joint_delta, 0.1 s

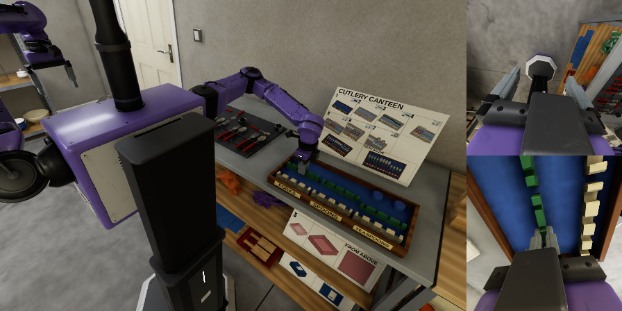R joints 97 77 -85 118 130 -95 11, -223 -502 900, -2 -11 -99, -1 99 -11, 11. L joints 146 2 41 71 8 -100 69, 522 39 1182, 0 0 -100, 0 -100 0, 94. Torso joints 758. Base. Camera -465 210 1486, 52 -60 -60, -74 -67 3

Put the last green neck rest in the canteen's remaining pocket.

R495502509468447515532489 B500500500
